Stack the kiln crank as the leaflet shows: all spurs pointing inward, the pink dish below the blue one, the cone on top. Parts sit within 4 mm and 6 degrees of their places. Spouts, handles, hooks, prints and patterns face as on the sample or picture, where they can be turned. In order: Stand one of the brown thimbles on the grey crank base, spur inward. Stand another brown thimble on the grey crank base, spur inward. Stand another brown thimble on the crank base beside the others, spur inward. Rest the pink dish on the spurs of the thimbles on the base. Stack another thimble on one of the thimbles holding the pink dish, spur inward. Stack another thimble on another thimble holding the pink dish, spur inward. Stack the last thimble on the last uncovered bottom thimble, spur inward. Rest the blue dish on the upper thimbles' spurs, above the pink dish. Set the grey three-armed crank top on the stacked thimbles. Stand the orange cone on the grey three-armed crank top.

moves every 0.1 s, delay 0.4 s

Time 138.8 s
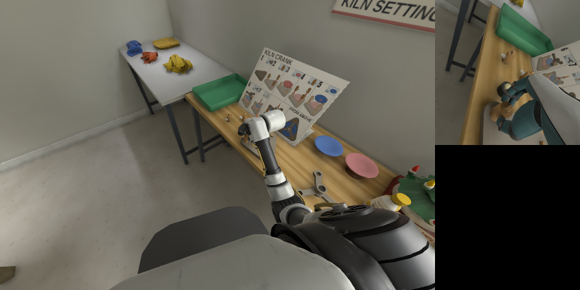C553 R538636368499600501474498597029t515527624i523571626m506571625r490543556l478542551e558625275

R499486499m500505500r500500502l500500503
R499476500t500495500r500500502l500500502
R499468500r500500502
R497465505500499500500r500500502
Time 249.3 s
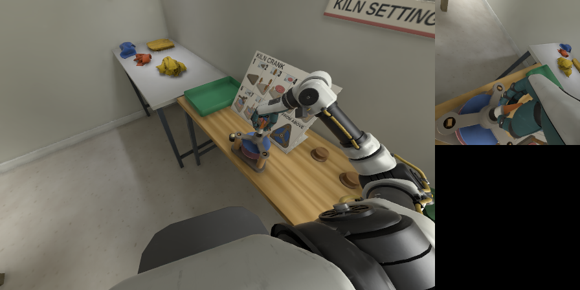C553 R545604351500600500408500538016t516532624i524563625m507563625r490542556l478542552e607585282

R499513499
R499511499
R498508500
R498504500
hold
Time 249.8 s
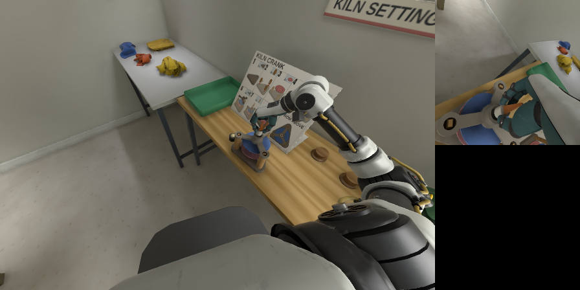C553 R544608351500600500409500541016t516532624i524563625m507563625r490542556l478542552e607586280

hold
hold
Rt501507498i499497499m500496499r500501499
Rt500503500i500499500m500499500r500501500
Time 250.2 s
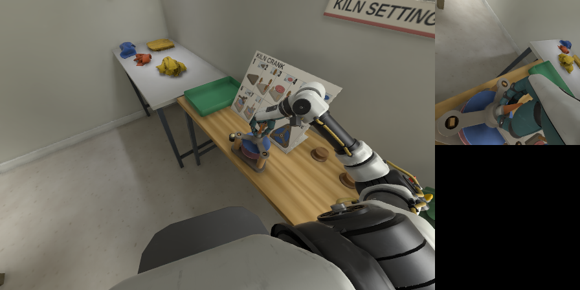C553 R544612351500600500409500541016t516532624i524563625m507563625r490542556l478542552e606589279

Rt500499500i500501500m500501500r500499500
Rt500497500i500503500m500503500r500499500
Rt500495500i500505500m500505500
Rt500495500i500505500m500506500r500500503l500499501
Rm500504500r500499504l501498505
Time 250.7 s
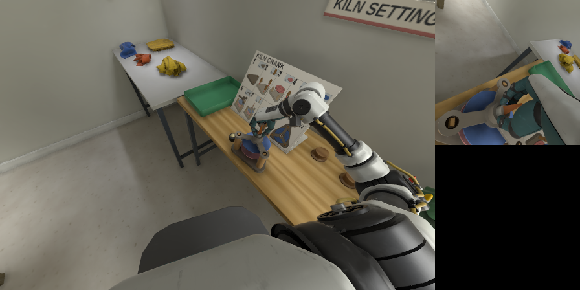C553 R544612351500600500409500541018t516531624i524563625m507563625r490543556l478542551e606589279

Rr500499507l500499504
R499497500t500495500i499505500m500505500
R499490500t500493500i499507500m500506500r500500504l500500502
R499481500
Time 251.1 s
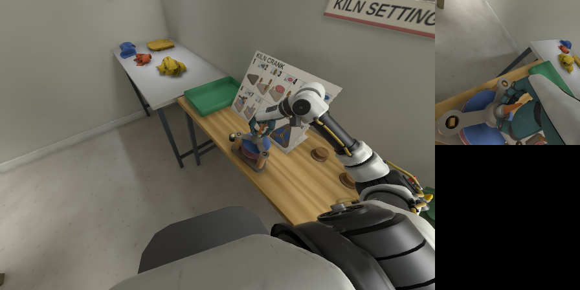C553 R544612351500600500409500541028t515526624i524568625m507569625r490541558l478541552e606589279

R498471500r500500502
R498465500l500500502
R498462500
R501463501
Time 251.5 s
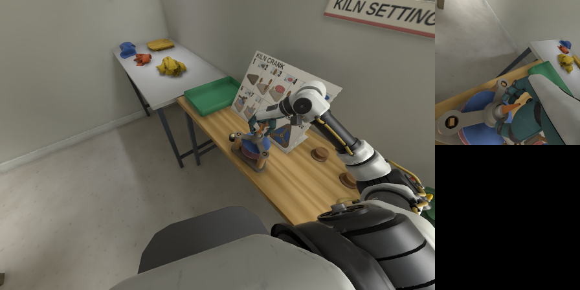C553 R545610351500600500409500541040t515520624i524574625m507575625r490540564l478540557e607588279

R513472508l501500501
R527481516
R537488522l501499501
R538492522
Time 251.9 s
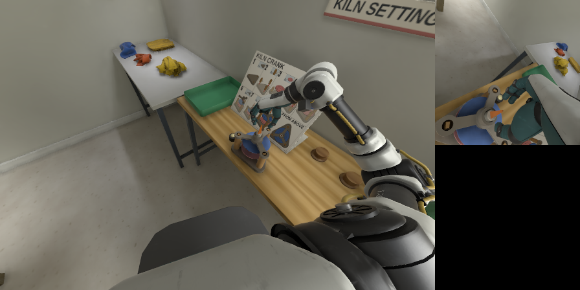C553 R544596351500600500409500541043t515518624i523576625m507576625r490540566l478540559e608582283

R531495518
R520496512
R509497506
hold
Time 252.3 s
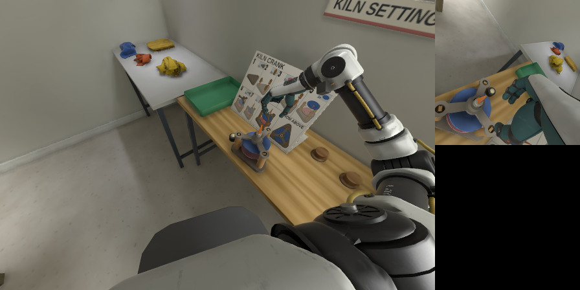C553 R556589358500600500409500541043t515518624i523576625m507576625r490540566l479539560e610575285

hold
hold
hold
hold
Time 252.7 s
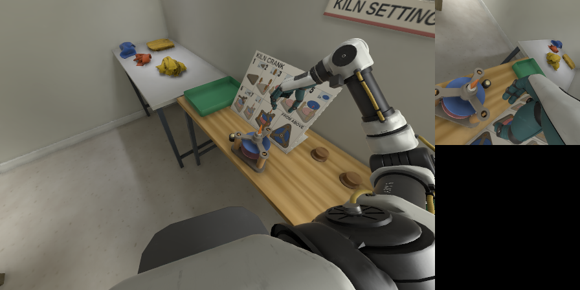C553 R564588363500600500409500541043t515518624i523576625m507576625r490540566l479539560e609574287

hold
hold
hold
hold
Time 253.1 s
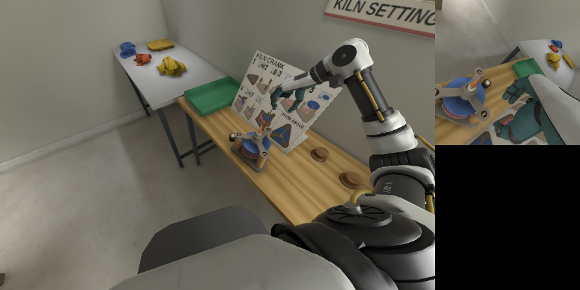C553 R564588363500600500409500541043t515518624i523576625m507576625r490540566l479539560e608575287

hold
hold
hold
hold
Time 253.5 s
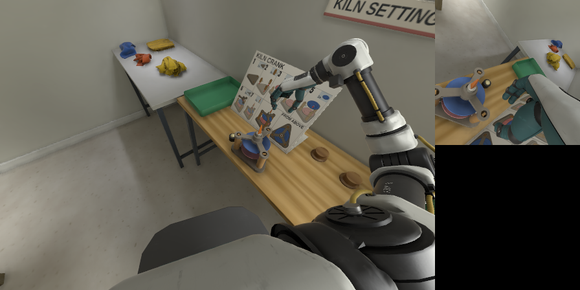C553 R564588363500600500409500541043t515518624i523576625m507576625r490540566l479539560e608575287

done
